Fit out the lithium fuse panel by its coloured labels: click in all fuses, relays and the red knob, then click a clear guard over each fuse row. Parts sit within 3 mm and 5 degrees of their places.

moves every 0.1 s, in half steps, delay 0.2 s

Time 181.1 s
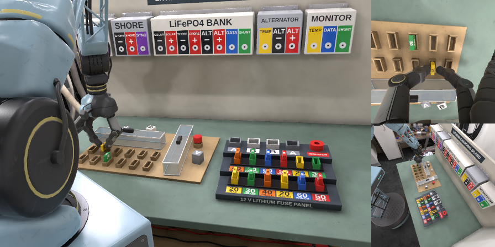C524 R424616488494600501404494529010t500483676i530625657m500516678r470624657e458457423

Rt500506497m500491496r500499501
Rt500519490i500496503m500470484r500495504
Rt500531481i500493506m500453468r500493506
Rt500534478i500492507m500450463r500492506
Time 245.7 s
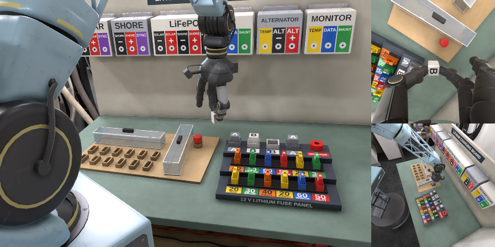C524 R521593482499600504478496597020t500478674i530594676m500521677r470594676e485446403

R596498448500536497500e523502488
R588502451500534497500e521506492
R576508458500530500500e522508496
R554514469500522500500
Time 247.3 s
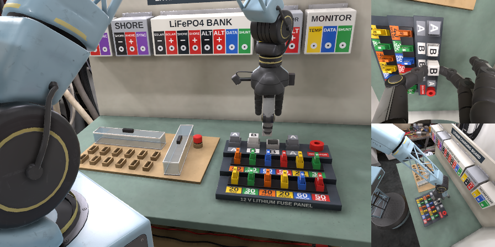C524 R555597464502600504523495597020t500478674i530594676m500521677r470594676e496449400

R504520499
R502516499
R502512499
R500514500
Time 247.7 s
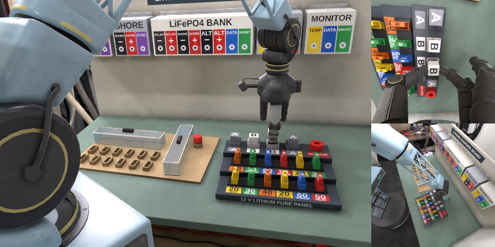C524 R558602463501600506522494597020t500478674i530594676m500521677r470594676e500452400

hold
hold
hold
R500512500
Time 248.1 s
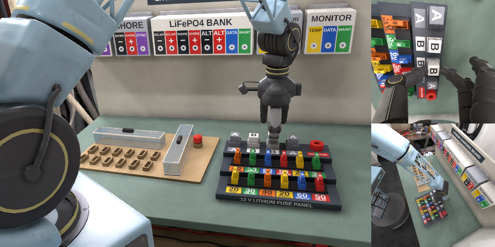C524 R558604463501600506522494597020t500478674i530594676m500521677r470594676e501453401

R499524498
R500536500
R499538498
R500534500
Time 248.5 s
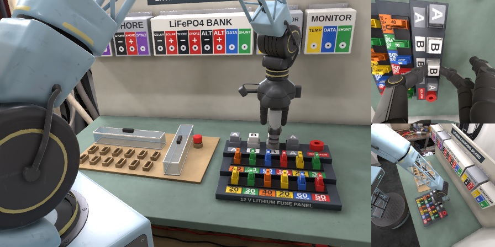C524 R559606463502600506522494597020t500478674i530594676m500522677r470594676e502454401

R498528501
R498516501
R498504501
R498500501
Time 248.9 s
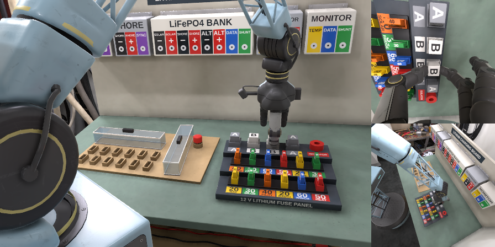C524 R559606463502600506522494597020t500479674i530594676m500522677r470594676e502454402

R498498501
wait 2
Rt500519493m500470487
Rt500501500m500499500
Rt500499500m500500501
Rm500500499
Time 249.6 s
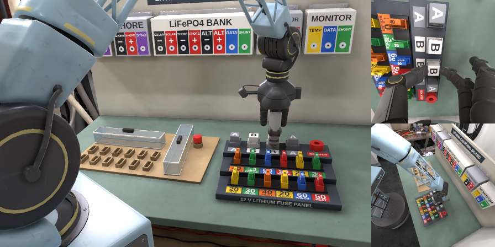C524 R559606463501600506522494597021t500478674i530594676m500522677r470594676e502454401

R500500500t500500499m500500499
Rt500499499i500502499m500500499r500502499
Rt500498500m500502500
Rt500498500
hold
Ri500504498r500504498
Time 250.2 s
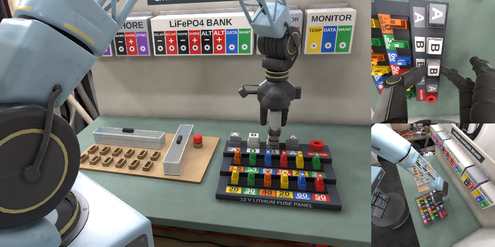C524 R558606463501600506522494597028t500474674i530596675m500525678r470596675e502454401

R500494500t500499501i500514492m500501500r500514493
R500482500t500498501i500517491r500522488
R492470503i500516490r500520488
R477460510500498500500i500513491r500515489
R451464522498496501500t500496500i500512491m500503500
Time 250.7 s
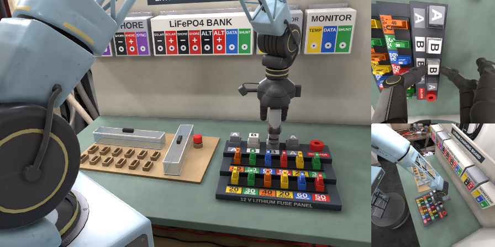C524 R558604463501600506522494597031t500472675i530610668m500526678r470613667e501453401

R428476534497494500500
R411490542497492500500i500506495r500505496
R405498547500492500500
R404498545500492500500
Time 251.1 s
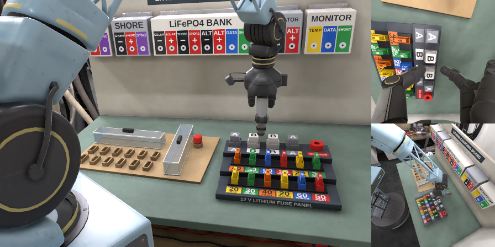C524 R545598469501600505518495598037t500469675i530624658m500529678r470622660e492449401

R405500544498490501500i500502498
R404502545498490501500i500503497
R404504545498490501500
R404512545500492500500
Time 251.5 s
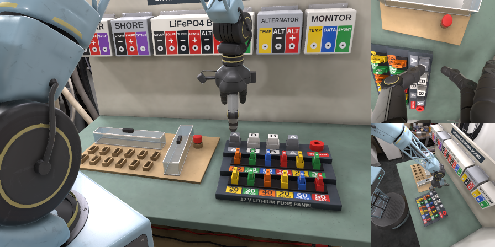C524 R528597478501600504513496599038t500468675i530622659m500529678r470625657e485447404

R407522546500492500500i500504496
R421534537498492501500e462520536
R440540527498492501500
R465542517
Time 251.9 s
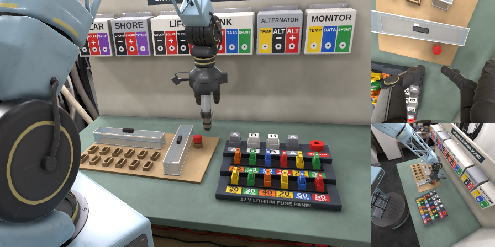C524 R509601487501600504507496600038t500468675i530622659m500529678r470625657e477448410

R483536508
R496522501501498502500
hold
hold
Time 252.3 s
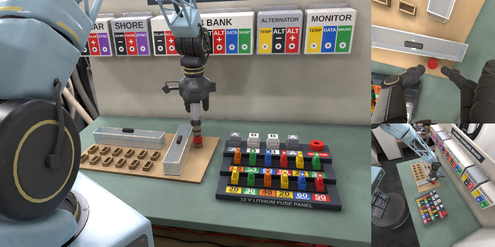C524 R502609490500600503504497600038t500468675i530622659m500529678r470625657e473454416

hold
R500500500
R500502500
R503512500
R503524500
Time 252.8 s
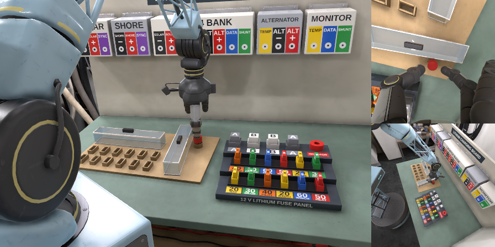C524 R502609490500600503503497600038t500468675i530622659m500529678r470625657e474454416

R502530499
R500526500
R500520500
R500514500
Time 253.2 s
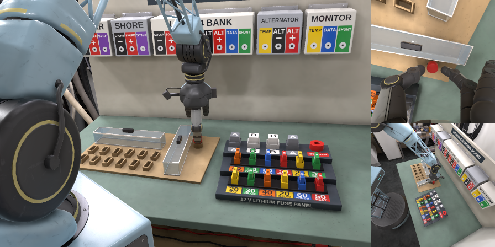C524 R503614490499600503503497600038t500468675i530622659m500529678r470625657e475456418

hold
hold
R500500500t500501500i500503498m500499500
Rt500504500m500495500
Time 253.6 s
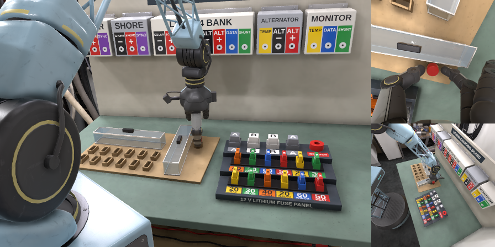C524 R502616490500600503503497600038t500468675i530622659m500529678r470625657e476458420

Rt500508500m500492500
Rt500509500m500495500
Rt500504500m500495500
Rt500504499i500499501m500490497r500499501
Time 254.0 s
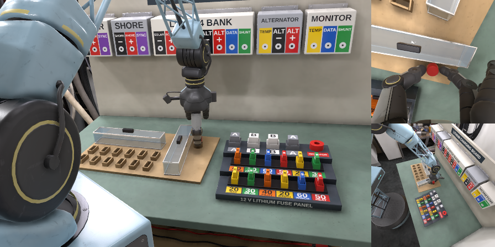C524 R502616490500600503503497600028t500473675i530624657m500524678r470625657e476458420

Rt500518493i500494505m500468486r500495504
Rt500531484i500493506m500452471r500493506
Rt500536481i500492506m500448466r500493506
Rt500537481i500492506r500492506
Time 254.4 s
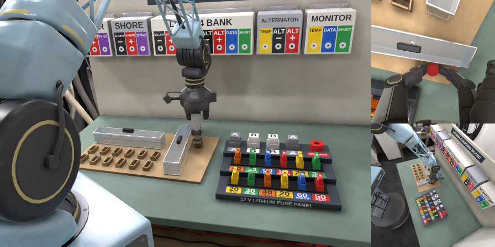C524 R502616490500600503503497600022t500475675i530620661m500521677r470621660e476458420

Ri500492506m500448467r500492506
Ri500492505r500492506
R500498500i500492505r500492505
R500488500i500492505r500492505
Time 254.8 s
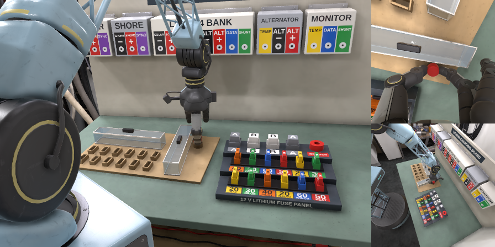C524 R502616490500600503503497600022t500476675i530612666m500521677r470613666e476458420

R502476499i500492505r500493504
R502456499i500492505r500493504
R508440497i500492504r500494503
R526426491
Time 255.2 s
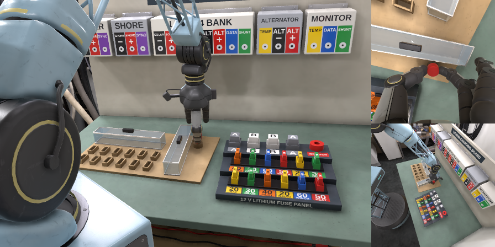C524 R503613490500600503503497600022t500476675i530603672m500521677r470604672e475457419

R550420480r500496502
R574432469500498500500i500497501r500496502
R592448463
R603468460500498500500
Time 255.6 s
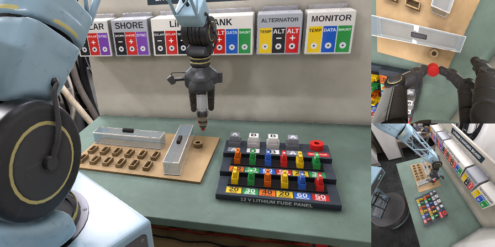C524 R509598487500600504503496600022t500476675i530596676m500521677r470599675e475449411

R606480458500498500500
R606488458
R606494458500498500500
R607498456500498500500
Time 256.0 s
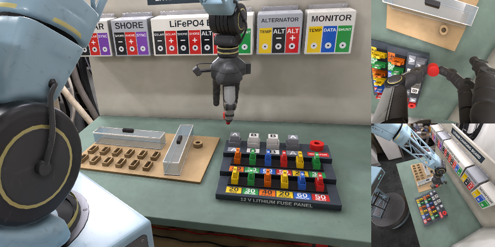C524 R530592479500600504501496600022t500476675i530594676m500521677r470596676e484446403

R607500456502498499500e550512483
R607500456502498499500e549514485
R607502456
R609500458500498500500
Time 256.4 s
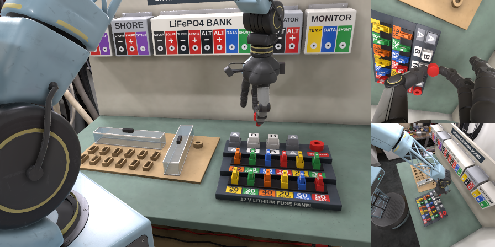C524 R551591470500600505500495600022t500476675i530594676m500521677r470596676e495448398

R606500458502496499500
R591504464
R571510471
R544516482
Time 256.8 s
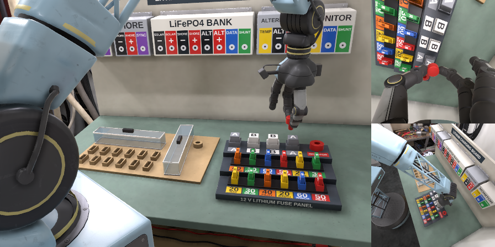C524 R573592461500600505498495600022t500476675i530594676m500521677r470596676e506452395

R523518490
R509512496
hold
hold
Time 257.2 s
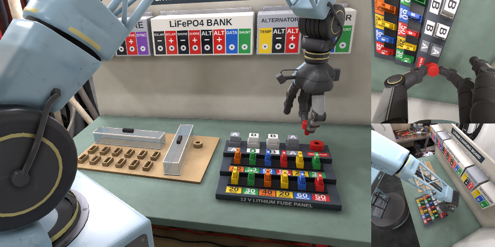C524 R581595458500600505498495600022t500476675i530594676m500521677r470596676e513456393

hold
R510504497
R521508494
R527510492
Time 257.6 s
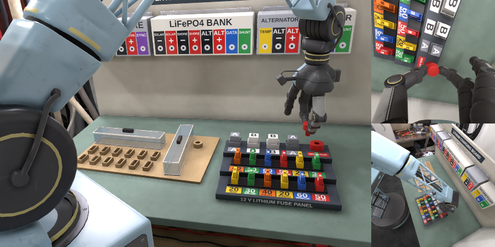C524 R582595458500600505498495600022t500476675i530594676m500521677r470596676e513456393

R525508494500498500500
R522512496
R515518496500500500500
R509520498
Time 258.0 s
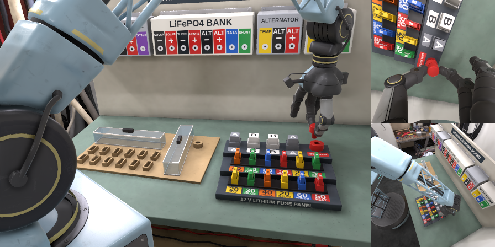C524 R587597457500600505497495600022t500476675i530594676m500521677r470596676e516458393

R503518500
R500520500
R499522498
R499522498
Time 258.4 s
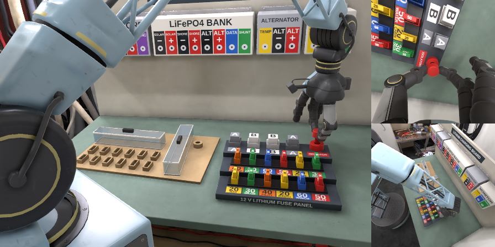C524 R588601456500600505497495600022t500476675i530594676m500521677r470596676e518461394

R500524500
R500530500
R500532500
R498534501
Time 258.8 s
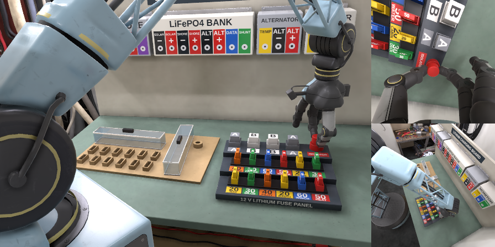C524 R588605456500600505497495600021t500477674i530594676m500521677r470596676e520464395

R498530501
R498516501
R498504501
R498502501
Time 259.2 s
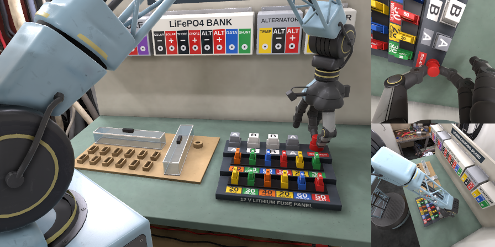C524 R588605456500600506497494600021t500477674i530594676m500521677r470596676e520464395

hold
hold
R498498501
R498494501
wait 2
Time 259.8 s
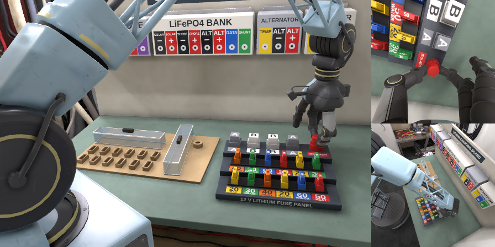C524 R588605456500600505497495600021t500476674i530594676m500521677r470596676e520463395

Rt500519493m500470487
Rt500501500m500499500
Rt500499500m500500501
Rm500501500
Rt500500499
R499498498t500500499m500500499
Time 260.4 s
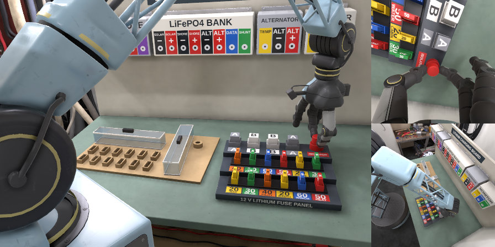C524 R588605456500600505497495600026t500474675i530594676m500523678r470596676e520463395

Rt500498499m500502499
Rm500503499
hold
Rt500499500i500507497m500502500r500507497
Rt500499501i500516491m500502501r500517490
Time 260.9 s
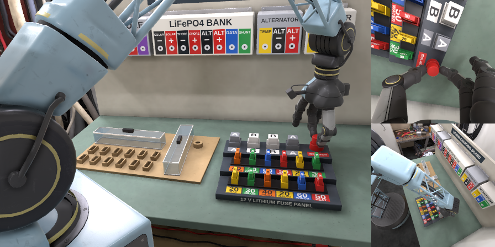C524 R588604456500600505497495600029t500472674i530594676m500525677r470596676e520463395

Rt500498501i500517491r500521487
R500494500i500516490r500518487
R500482500i500514490m500501500r500513490
R488472504i500512490r500508493
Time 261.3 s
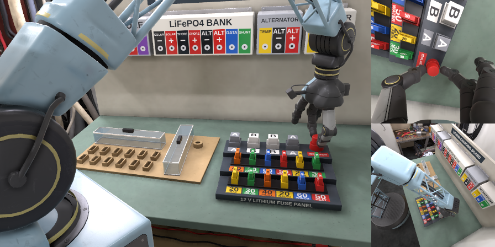C524 R588604456500600505497495600033t500471675i530607670m500527678r470610669e520463395

R466470508500502500500i500509493
R438478514498504501500t500496500i500506496m500504500r500503497
R414488519498506501500t500493500m500507500
R400496523498506501500
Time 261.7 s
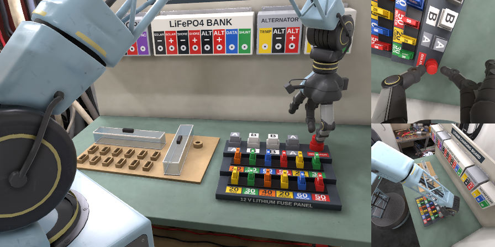C524 R585600457500600505497495600035t500470675i530622659m500528678r470623658e517460394

R394498525497506500500e434470522
R391500525497506500500i500501499e432474523
R391500525498506501500e436476521
R392500524498506501500e440478517
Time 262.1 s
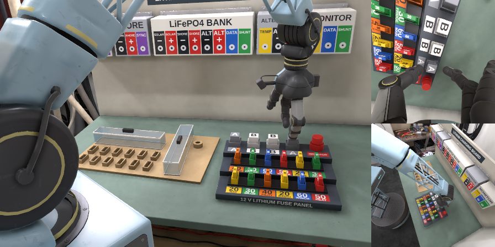C524 R564598462500600504502496600048t500464675i530623658m500535678r470624657e502452398

R394498525498506501500e442478516
R390500528497508500500e442482516
R392498526497508500500e441484515
R392500524498506501500e441486515
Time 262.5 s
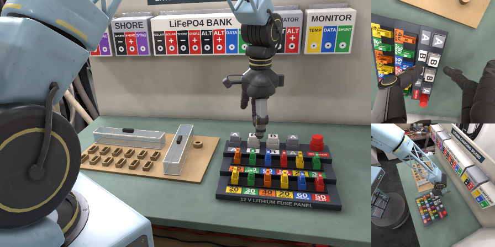C524 R542598467500600503507497600049t500463675i530623658m500535678r470624657e490447401

R392500524498506501500
R394500525498506501500
R392500526498506501500
R394500525498506501500
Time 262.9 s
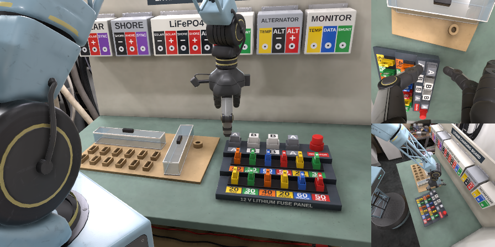C524 R523598472501600502511498599049t500463675i530623658m500535678r470624657e480445404

R392500524498506501500
R401504522498506501500
R419512519498506501500
R445520514498504501500
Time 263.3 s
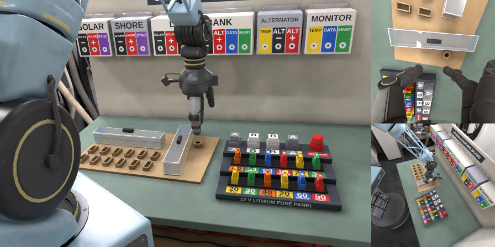C524 R501598477500600501516499599049t500463675i530623658m500535678r470624657e469443406

R469524509
R487518502
hold
R500502500
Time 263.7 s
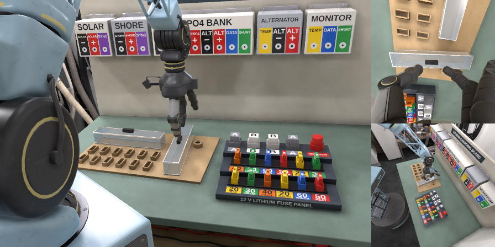C524 R488602480500600500519500598049t500463675i530623658m500535678r470624657e462445410

R500500500500502500500
hold
R500500500500500500500
R502502499
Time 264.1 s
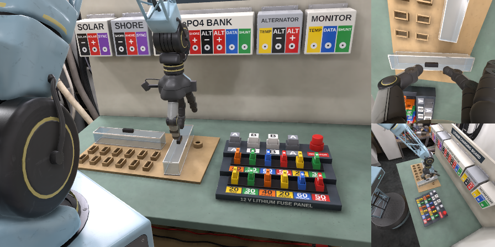C524 R488603480500600500519500598049t500463675i530623658m500535678r470624657e463446411

R502512496
R501522492500498500500
R500528493
R500526497
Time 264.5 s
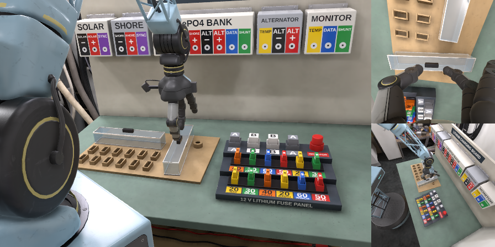C524 R488605480500600500519500598049t500463675i530623658m500535678r470624657e463446411

R500520500
R500514500t500501500m500499500
Rt500504500m500495500
Rt500508501m500492501
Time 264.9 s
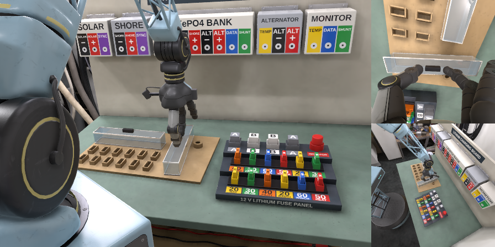C524 R488610479500600500518500598049t500463675i530623658m500535678r470624657e464448414

Rt500503500m500498500
Rt500503500i500500499m500493499r500498502
Rt500507498i500497502m500485496r500495504
Rt500512496i500493505m500478493r500493506
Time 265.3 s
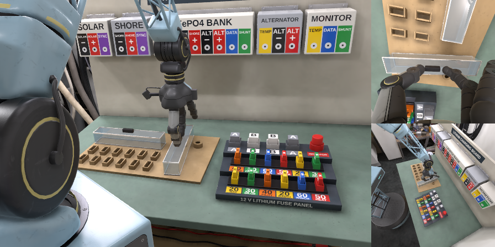C524 R488610479500600500518500598042t500468676i530623659m500532678r470624657e464449414

Ri500493506r500492506
Rt500515496i500495504m500480494r500492506
Ri500497502r500492506
Ri500497502r500492505
